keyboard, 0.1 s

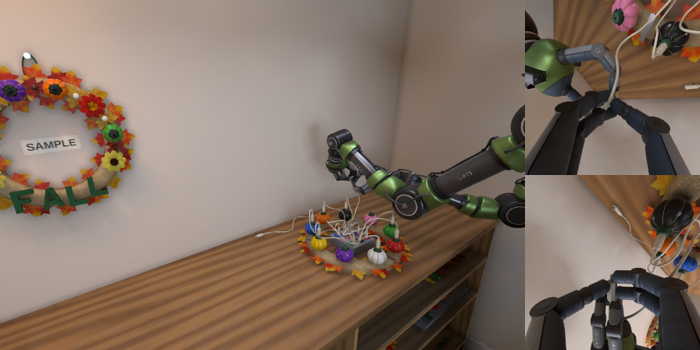R 394 440 1166, -83 40 39, -16 50 -85, 4, tips 0 -12 128, 12 9 130, -12 10 130. L 379 407 1160, 62 69 37, -78 57 26, 0, tips 0 5 144, 12 -9 147, -12 1 143. Base. Camera 630, -1 31 95, 100 3 0

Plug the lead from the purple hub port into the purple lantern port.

R> x4 thumb 0 -3 2 index 0 3 2 middle 0 3 3
